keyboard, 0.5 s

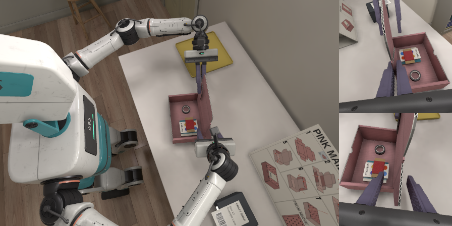R 125 752 222, -3 78 63, 100 0 4, 55. L 109 714 394, 4 64 -76, -100 0 -6, 6. Base. Camera 863, -4 93 38, 100 4 0

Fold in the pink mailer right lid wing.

R> d9 r23 s93 i10 e24 l2 L> x6
